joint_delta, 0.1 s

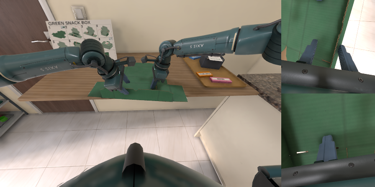R joints 112 24 -122 82 -59 61 -43, 537 -90 916, 6 22 -97, 100 -3 5, 0. L joints 95 37 -86 113 -100 70 -21, 471 46 969, 36 -34 -87, -91 9 -41, 48. Torso joints 324. Base. Camera 110 -3 1258, 73 -3 -68, -5 -100 0

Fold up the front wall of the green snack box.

R486497495499498496496500 L479465501379587499407499 T503 B500500500
